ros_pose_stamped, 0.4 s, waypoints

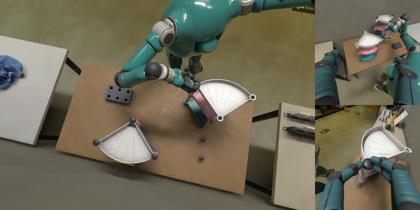R 374 -218 399, 38 76 -53, 93 -29 24, 19, tips 0 -18 144, 12 15 145, -12 20 146. L 325 186 638, 41 -70 -58, -86 -51 0, 126, tips 0 75 145, 12 -74 147, -12 -74 147. Base. Camera 568 -493 1208, -20 8 -98, 40 92 -1
right_pose: {position: {x: 0.3745, y: -0.2181, z: 0.3988}, orientation: {x: -0.667, y: -0.564, z: -0.446, w: 0.193}}
right_gripper: {position: 0.0186}
right_thumb: {thumb_x: 0.0000, thumb_y: -0.0183, thumb_z: 0.1443}
right_index: {index_x: 0.0115, index_y: 0.0148, index_z: 0.1448}
right_middle: {middle_x: -0.0115, middle_y: 0.0201, middle_z: 0.1462}
left_pose: {position: {x: 0.3249, y: 0.1857, z: 0.6378}, orientation: {x: 0.771, y: -0.442, z: 0.398, w: 0.227}}
left_gripper: {position: 0.1261}
left_thumb: {thumb_x: 0.0000, thumb_y: 0.0751, thumb_z: 0.1454}
left_index: {index_x: 0.0115, index_y: -0.0741, index_z: 0.1465}
left_middle: {middle_x: -0.0115, middle_y: -0.0741, middle_z: 0.1465}
base: {forward: 0.0000, left: 0.0000, turn_left: 0.000}

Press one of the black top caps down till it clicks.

right_pose: {position: {x: 0.3745, y: -0.2180, z: 0.4064}, orientation: {x: -0.668, y: -0.564, z: -0.446, w: 0.193}}
right_gripper: {position: 0.0165}
right_thumb: {thumb_x: 0.0000, thumb_y: -0.0176, thumb_z: 0.1447}
right_index: {index_x: 0.0115, index_y: 0.0163, index_z: 0.1456}
right_middle: {middle_x: -0.0115, middle_y: 0.0164, middle_z: 0.1462}
left_pose: {position: {x: 0.3250, y: 0.1861, z: 0.6376}, orientation: {x: 0.771, y: -0.442, z: 0.398, w: 0.227}}
base: {forward: 0.0000, left: 0.0002, turn_left: 0.000}
